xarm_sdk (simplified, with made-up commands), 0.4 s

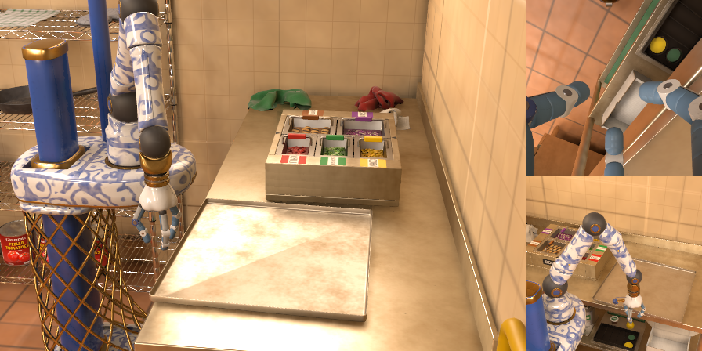R 227 -319 20, -1 -1 -100, 100 0 -1, 50, tips 0 -33 146, 28 17 146, -28 16 146. Base. Camera 678 -1725 814, -13 91 -40, 99 14 -1
arm.set_servo_cartesian([226.6, -319.4, 20.2, -179.5, 0.6, 90.1])
arm.set_gripper_position(297)
arm.move_thumb(0.0, -32.9, 146.5)
arm.move_index(28.5, 16.8, 146.5)
arm.move_middle(-28.0, 16.3, 146.3)
base.move(0.0, 0.0, 0.0)

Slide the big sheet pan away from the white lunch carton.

arm.set_servo_cartesian([250.6, -319.3, 13.9, -179.6, 0.7, 90.1])
arm.set_gripper_position(298)
arm.move_thumb(0.0, -32.9, 147.0)
arm.move_index(28.9, 17.2, 146.2)
arm.move_middle(-28.2, 16.5, 146.4)
